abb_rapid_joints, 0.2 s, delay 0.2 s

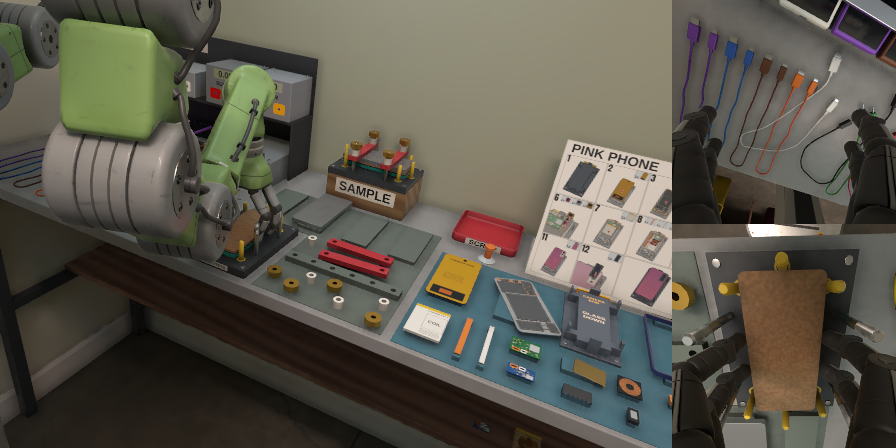R joints -28 -13 51 75 119 149 50, 428 -14 39, 0 0 -100, -13 99 0, 72, tips 18 -43 147, 18 44 146, -18 44 146, -18 -43 147. L joints 34 10 76 22 127 139 -147, 496 480 145, 0 0 -100, 50 -87 0, 126, tips 18 74 147, 18 -74 147, -18 -74 147, -18 74 147. Torso joints 734. Base. Camera -201 -565 498, 77 43 -46, 54 -84 11
T_ROB_R: MoveAbsJ [-27.7,-12.5,51.0,74.6,119.2,148.8,49.5], vmax, fine, tool0;
T_ROB_R: g_MoveTo 71.6;
T_ROB_R: Set_thumb [18.4,-43.5,146.5];
T_ROB_R: Set_index [18.4,44.2,146.5];
T_ROB_R: Set_middle [-18.4,44.2,146.3];
T_ROB_R: Set_ring [-18.4,-43.5,146.8];
T_ROB_L: MoveAbsJ [34.2,10.1,76.0,22.2,127.0,138.7,-147.4], vmax, fine, tool0;
T_ROB_L: g_MoveTo 126.1;
T_ROB_L: Set_thumb [18.4,74.0,146.6];
T_ROB_L: Set_index [18.4,-74.1,146.5];
T_ROB_L: Set_middle [-18.4,-74.1,146.5];
T_ROB_L: Set_ring [-18.4,74.1,146.5];
Set_torso [733.9];
Set_base [0.0,0.0,0.0];

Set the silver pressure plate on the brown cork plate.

T_ROB_R: MoveAbsJ [-27.6,-14.7,58.3,71.8,114.3,154.5,44.6], vmax, fine, tool0;
T_ROB_R: g_MoveTo 79.6;
T_ROB_R: Set_thumb [18.4,-47.0,146.6];
T_ROB_R: Set_index [18.4,48.2,146.5];
T_ROB_R: Set_middle [-18.4,47.7,146.3];
T_ROB_R: Set_ring [-18.4,-47.6,146.8];
